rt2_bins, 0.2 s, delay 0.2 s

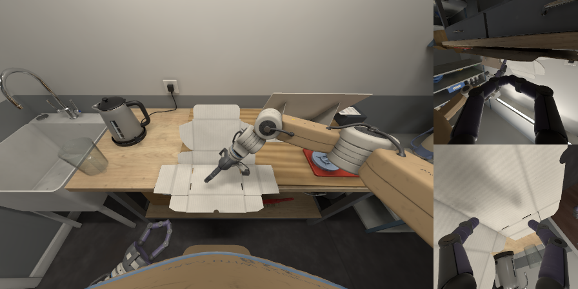R 404 14 74, 4 49 -87, -82 52 25, 90, tips 0 -57 146, 0 49 147. L 216 166 37, 78 -63 0, 63 78 0, 0, tips 0 11 142, 0 1 141. Base. Head 0 48. Camera 93 2 594, 67 0 -75, 0 -100 0

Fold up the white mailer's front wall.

0 130 126 125 130 139 103 125 128 133 128 128 128 128 128 113 124 127 128 126 241 128 137 131 128 117 133 128 128 128 128 128
